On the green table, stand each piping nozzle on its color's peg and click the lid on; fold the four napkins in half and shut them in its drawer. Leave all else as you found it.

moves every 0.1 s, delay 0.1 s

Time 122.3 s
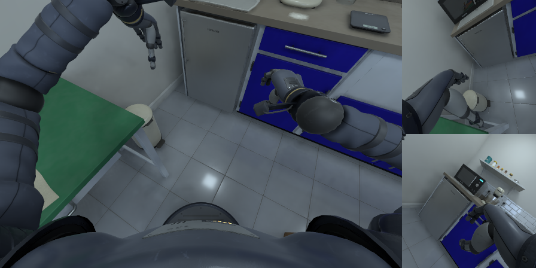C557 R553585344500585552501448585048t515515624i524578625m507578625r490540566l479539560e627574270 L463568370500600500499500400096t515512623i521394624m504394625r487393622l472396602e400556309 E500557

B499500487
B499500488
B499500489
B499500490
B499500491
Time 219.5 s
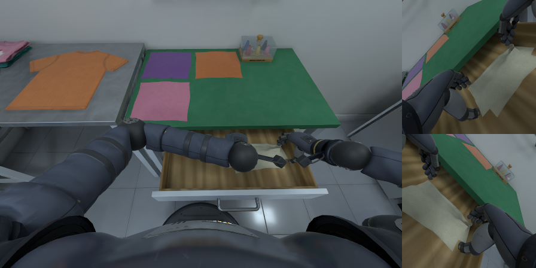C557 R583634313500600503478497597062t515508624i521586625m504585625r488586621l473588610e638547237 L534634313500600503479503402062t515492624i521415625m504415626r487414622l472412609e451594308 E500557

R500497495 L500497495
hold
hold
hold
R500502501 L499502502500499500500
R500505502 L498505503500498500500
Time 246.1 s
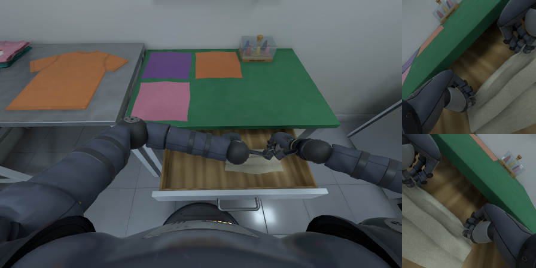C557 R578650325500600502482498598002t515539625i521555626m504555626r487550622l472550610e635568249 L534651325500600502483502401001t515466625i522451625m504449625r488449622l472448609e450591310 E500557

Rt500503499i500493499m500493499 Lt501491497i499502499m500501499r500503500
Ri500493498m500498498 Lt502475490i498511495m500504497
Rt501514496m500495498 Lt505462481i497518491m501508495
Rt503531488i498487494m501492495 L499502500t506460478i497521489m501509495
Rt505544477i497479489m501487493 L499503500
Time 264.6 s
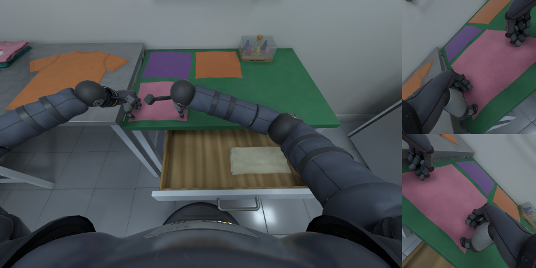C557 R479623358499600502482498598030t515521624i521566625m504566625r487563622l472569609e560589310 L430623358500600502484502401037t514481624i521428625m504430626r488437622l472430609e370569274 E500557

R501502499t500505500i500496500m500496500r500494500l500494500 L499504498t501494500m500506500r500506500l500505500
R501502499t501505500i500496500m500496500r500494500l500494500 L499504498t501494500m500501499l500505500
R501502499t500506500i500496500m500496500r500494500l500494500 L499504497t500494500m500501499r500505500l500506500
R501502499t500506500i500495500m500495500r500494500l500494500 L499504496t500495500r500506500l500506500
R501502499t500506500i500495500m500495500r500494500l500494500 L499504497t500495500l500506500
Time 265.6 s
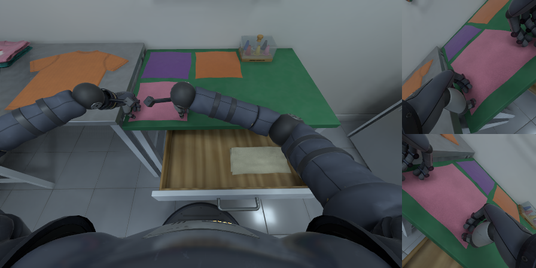C557 R479623356500600502482498598007t515531625i521553626m504553625r487547621l473551610e561590310 L429623356500600501484502401023t514468624i521427625m504432625r488453622l473447610e370569273 E500557

Rt501504499m500495500 Lt501496500
Rt501515496i499494498m500498499 Lt501495500
Rt503529489i498488495m501495497 L499505501t501495500
R500503502t505540479i498482490m501492494 Lt501494500
R500503502t507540477i499479489m501491495 Lt501493499
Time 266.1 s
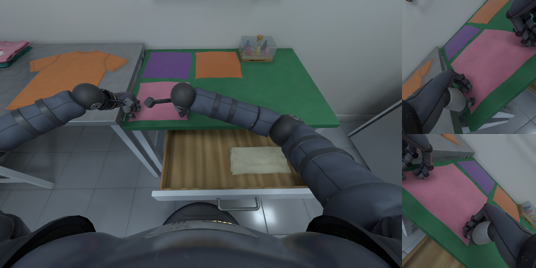C557 R479623355500600502482498598000t514539624i519548625m504547624r487547621l473549610e561590310 L429623355500600501484501401020t514465625i521427625m504432625r488453622l472451609e369569272 E500557

Lt501492499
Lt501490499
Ri497478488m502491495
Lt501489498
Lt502485495i500504499m500502499r500485500l499491500
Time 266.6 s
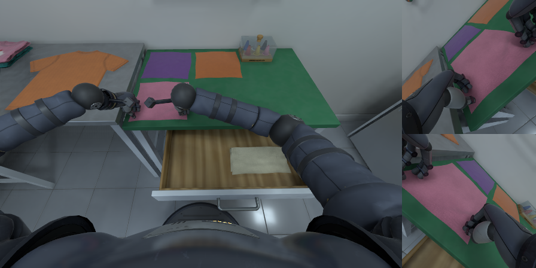C557 R479623356500600502483498598000t513545622i521548625m504547625r487547621l473549610e561590310 L429623355500600501484501401018t514463626i521427625m504432625r488453622l472451609e369569272 E500557

Rm500490494 Lt504470487i500512498m500507498r500482500l501482500
Lt506458477i499519495m500511497
Lt505466478i499518495m500510497
Lt504479486
Lt504481487l500500499
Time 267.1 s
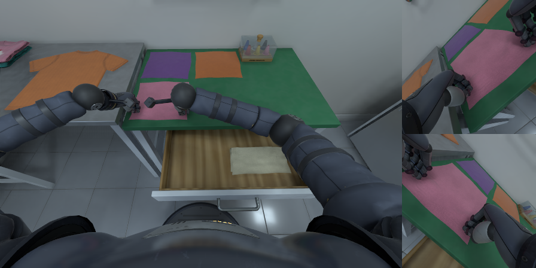C557 R479623355500600502483498598000t514545622i522548625m505547624r487547621l473549610e561590310 L429623355500600502484502401000t516438617i521434624m504440623r488436622l473434610e369569272 E500557

Lt499515508i500501501m500501502r500506500l500505500
hold
Li500502501m500502502r500506500l500504500
Li500503501m500504501r500506499l500505500
R499500501 L499502499i500504500r500506500l500505500
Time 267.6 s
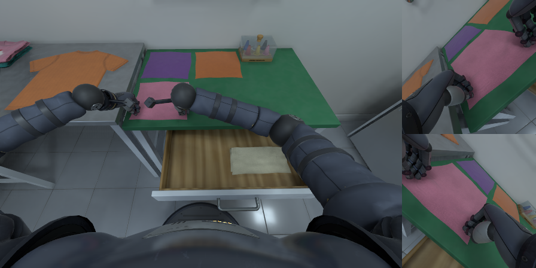C557 R479623355500600502483498598000t514545622i522548625m505547624r487547621l473549610e561590310 L429623356501600502484502401000t515451624i521435625m504443625r488443622l473439609e369569272 E500557

R499498501 L499501499i500505500m500505500r500506500l500505500
R499496500 L498499499i500506500m500501500r500505500l500506500
R499493499 L499496499i500505500m500500499r500506500l500505500
R500492499 L499493499i500506500l500506500
R500492500 L500491500i500506500l500505500
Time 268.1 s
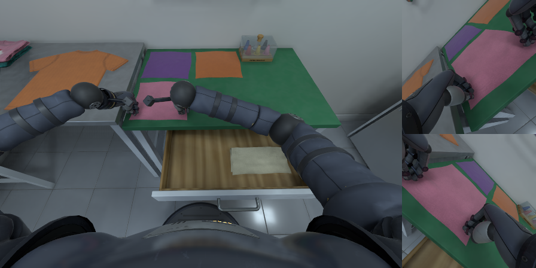C557 R479621355500600502483498598000t514546622i522549625m505547625r487547621l473549610e561589310 L429621355500600501484501401000t515454625i521442626m504444625r487452622l472448610e369568272 E500557

R500493501t506531481i497481490m499493495r500504500l500503500 L500492500i500507499
R500494500t504524487i498486493m499496497l500504500 L501494500i500508499
R500496499t503515492i499491496m500498499 Lt501499498i500504498r500496500l500496500
Rt502506496i501495498m501500500 L500499500t501499498
Rt501498500i503498500m500502501 Lt501500499m500501500
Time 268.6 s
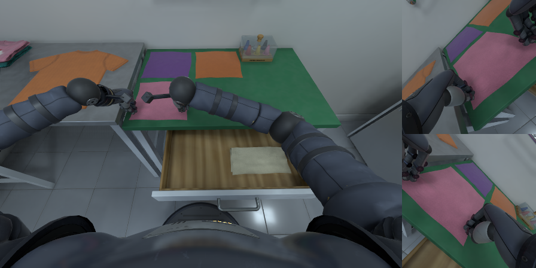C557 R479618355500600502482498598000t514546621i522551626m503549625r487551621l473553610e561588310 L429619355500600501484501401000t514458625i521449626m504444625r488450622l472448609e369567272 E500557

Rt500496500i500500501m500502501 Lt501494498i500502499m500502500
Rt500497500i501500500m499502501 Lt501493498
R500500501t499488503i501509502m499511503r499510503l497509502 L501500501t501504501i500491502m500492502r499490502l498491502
R500500503t499469504i501533504m498530504r499527504l496527502 L501500502t501527503i502467504m500476503r499474503l497472502
R500500504t501456502i501546501m498544500r498544500l499539498 L500500503t502539501i502456502m500465502r499456500l499460497
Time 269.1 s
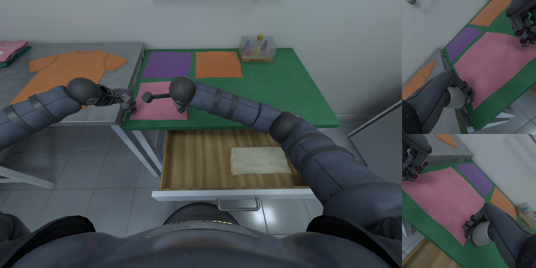C557 R479618355500600502482498598003t513537623i523554627m502556627r487556623l471558611e561588310 L429619355500600501484501401002t514461625i521448626m503441626r487443623l471442611e369567272 E500557

R500500504t501462499m501533498r501535498 L500500504t501540498i500461498m501466498r501465498l502466493
R500500503i498519498m503517498r502520497l502515496 L501499505501500500500i498479496
R500500503t501492499i498512497m503509498r502509498l502508497 L501499504i498490497m500489498r501492498l502492496
R499500504l501508496 L500500504i500493497l501498499
R499500504 L500500504m500499500l500499500
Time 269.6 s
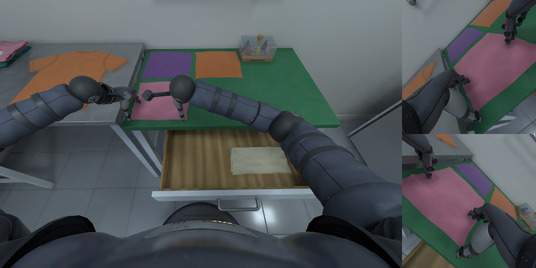C557 R479618358500600502483498598089t514493624i522597627m504597626r488598622l472595607e560588311 L430619357500600502484502401086t515505625i520406628m504401625r487402622l472401605e370568273 E500557

R499501504 L501500504l500499500
R500500504t501501500i499500499m500500499 L501500505
R500500504 L500500505i500496498
R500500504 L500500504i500496498
R499500503 L501500504i500496498
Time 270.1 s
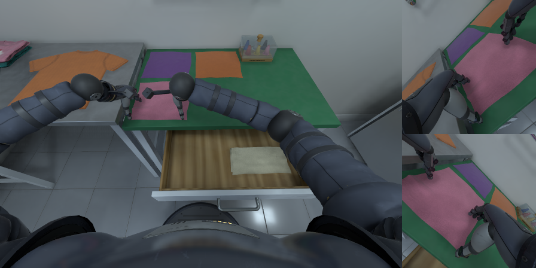C557 R479618360500600502483498598090t515495624i521599625m504599625r488600621l473596606e559587311 L430619360500600502484502401087t515506624i521405627m504401625r487401622l472400605e371569275 E500557

R499500503 L501500504i500496498
R500500504501500500500 L501500504i500496498
R500500504 L501499504i500496498
R499500504 L500499504i500496498
R499500504 L500500504i500495498
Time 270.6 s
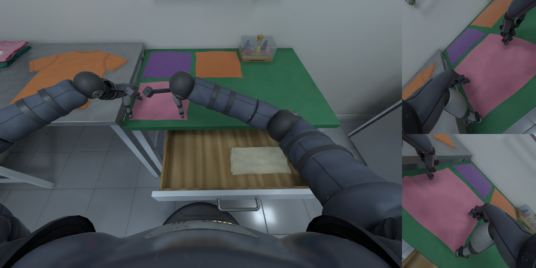C557 R478618362500600503483497598090t515495624i521599625m504599625r488600621l473596606e558587311 L430619363500600502484502401087t515506624i521406627m504401625r487401622l472400605e372569277 E500557

R500500503 L501500505i500495498
R500501503 L501500505
R500501504 L501501504
R500502504 L500502503i501496498
R499503503 L500503503i501496498
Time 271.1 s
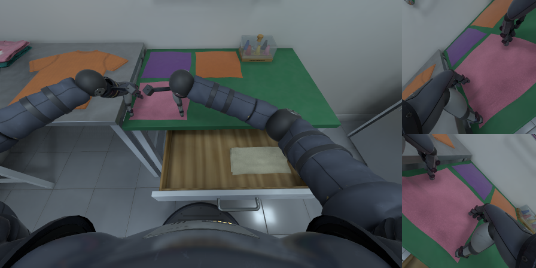C557 R478619364500600503483497598090t515495624i521599625m504599625r488600621l473596606e558586311 L430619365500600502484502401088t515506624i521405627m504401625r487401622l472400605e373570278 E500557

R500504502 L500503502
R500504501 L500503502i500496498
R501504501 L500504501i500496498
R500504501 L500504500i500496498
R500504501 L500504501i500496498
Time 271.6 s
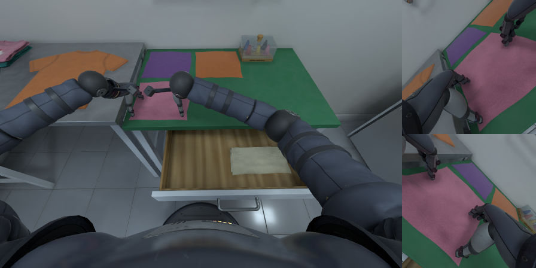C557 R478621365500600502483498598090t515495624i521599625m504599625r488600621l473596606e557587311 L430621366500600502484502401087t515506624i521405627m504401625r487401622l472400605e374571279 E500557

R500503500 L500504501i500496498
R500502500 Li500496498
L500501500i500495498
Li500495498
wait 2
R500501500 L501501500
L501502500
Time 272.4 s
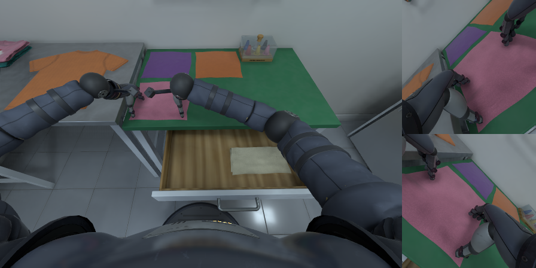C557 R478622365500600503483497598090t515495624i521599625m504599625r488600621l473596606e557588311 L430622366500600502484502401088t515506624i520405627m504401625r487401622l472400605e374571279 E500557

R501502500 L500503500
L500504500
R500502500 L500505499
Li501493498
R500503501 Lt500499500i501496498
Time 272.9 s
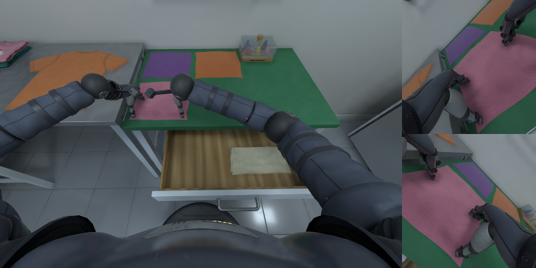C557 R478623366500600503483497598090t515495624i521599625m504599625r488600621l473596606e557588311 L430623367500600502484502401088t515506624i520405627m504401625r487401622l472400605e374572280 E500557

hold
R500503500t499500500 L499504500501500500500
hold
R500504500 L500505499i500496498
Lt500495501i500493498m500501500r500503500l500503501
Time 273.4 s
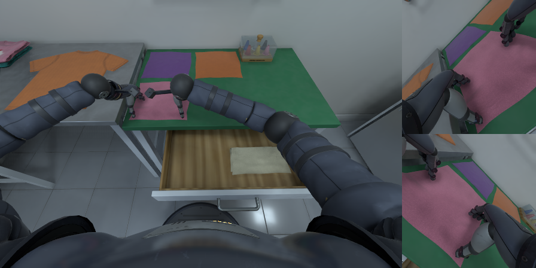C557 R478623366500600502483498598090t515494624i521599625m504599625r488600621l473596606e557588311 L430623367500600502484502401088t515507624i521405627m504401625r487401622l472400605e374572280 E500557

Rt500504501i500497501m500498501r500493500l500498501 Lt500487502i500497499m500503500
Rt500509501i500494501m500497500 L499505500t501478502i500503501m500506500l500502501
Rt500512501i500493501m500496500 Lt501470501i500508501m500507500
Rt500512502i500495501 Lt501472501r500501500l500501501
Rt501518501i500493500m500496500r500498500l500498501 L499505502t502471499i500508501m500506500r500503500l500503501
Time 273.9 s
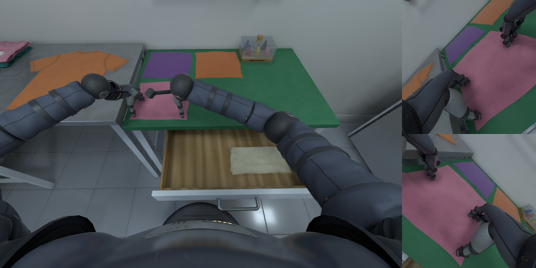C557 R478623366500600502482498598082t514497624i521593626m504596625r488593621l473594607e557588311 L430623366500600502484502401073t515496626i521409628m504408625r487404622l472403606e374572280 E500557

R500505503t501500500i500503499m500499500r500502500l500501499 Lt502478498i500504500r500504500l500503501
Rt501507501i500501500m500498501r500498500l500498501 L500505503t502480498i500504500m500504500l500502501
R501505503t501499500i500502499m500499500r499500500l499501500 Lt501486497i500504498m500504499r500505500l500502501
Rt501510501i500494500m500497500r500494500l499497501 Lt501491498i500502498
Rt501526500i500487500m500493499 Lt501501500i500498499m500499500r500502500l500501500
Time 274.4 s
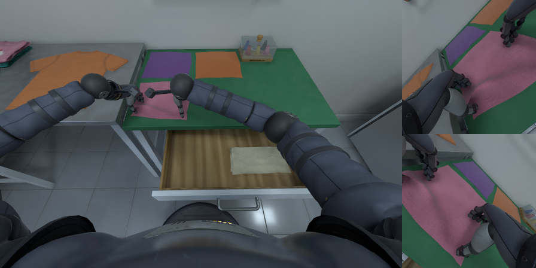C557 R478623366500600502482498598079t515497624i521590625m504593625r487591621l472591608e557588311 L430623366500600502484502401048t515479624i521417627m504415625r488410622l473409609e374572280 E500557

Rt502543496i500480499m500489499 Lt500514501i500494499m500495501r500499500l500499499
Rt502541496m500490499r500497500l500499500 Lt500518500i500493499m500494501r500498500l500497499
Rt501496499i500511500m500504501r500504500l500506498 Lt501519500
R499501501500500500500t500477500m500508501 L500502501t501519499
Rt500470500r500504500l499507498 Lt501517499
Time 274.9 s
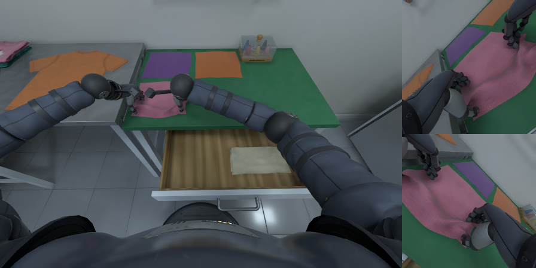C557 R478623366499600502483498598046t516523624i521581626m504586625r488589622l473588610e557588311 L431623367500600503484503401065t514490625i521410626m504409626r487409622l473408608e374572280 E500557

Rt500476498 L499501499t501513498
Rt500485498 Lt501509499
Rt500495499
Rt500506501 Lt500496501
Ri500503500m500502500r500502500l500502499 Li500498500m500498500r500498500l500498499
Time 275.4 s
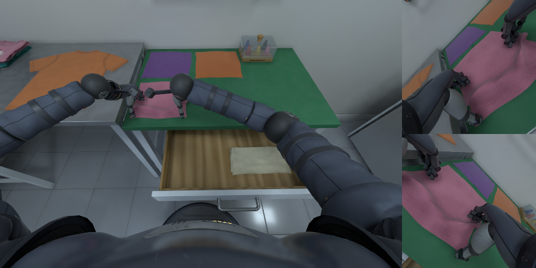C557 R478623365500600502482498598081t515494623i521590626m504591625r488591622l472593608e557588311 L430623366500600503484503401081t516505624i521409625m504409626r487409622l473407608e374572279 E500557

Rt500506501 L500501500t499494501
R500501501t500505501i500500499m501500500r500499500l501500500 Lt499494501i500501500m500501500r500500499l499500500
Rt500508501i500497500m500497500r500494500l500496501 L500502501t500493501i500503500r500506500l499504501
R500502501t501516501i500493501m500495500 Lt500495500i500501500r500501500l499499500
Rt501522500i500490501m500493500r500496500 Lt500491501i500503500m500501500r500504500l500502500
